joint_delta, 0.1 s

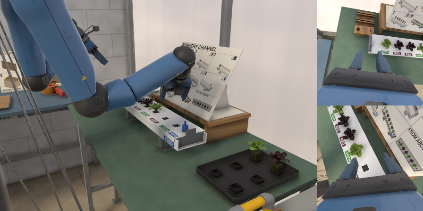R joints -5 12 99 36 -93 120, 545 -46 1030, 19 61 -77, 95 -31 0, 74. L joints 45 -3 136 31 -103 145, 414 395 1124, 64 -6 -77, -9 -100 1, 38. Torso joints 806. Base. Camera 45 -847 1321, 45 83 -33, 87 -48 -2

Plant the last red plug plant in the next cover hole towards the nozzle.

R549495507486520533500 B500500500
